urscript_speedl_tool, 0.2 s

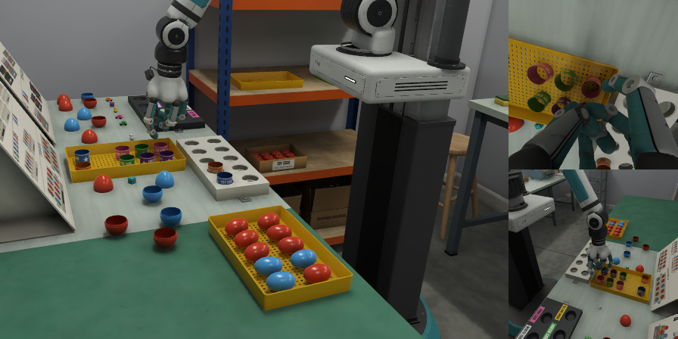R -210 456 1307, -11 99 3, 95 11 -29, 20, tips 0 29 98, 31 -10 147, 5 -12 115, -6 -11 115, -29 -10 147. Camera 527, 2 39 92, 100 -5 0

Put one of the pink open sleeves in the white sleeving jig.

speedl(in_tool([-0.009, 0.007, 0.057, 0.03, -0.02, 0.00]), a=5)
rq_move(219)
set_thumb([0.000, 0.000, 0.000])
set_index([0.000, 0.000, 0.000])
set_middle([0.000, 0.000, 0.000])
set_ring([0.000, 0.000, 0.000])
set_little([0.000, 0.000, 0.000])
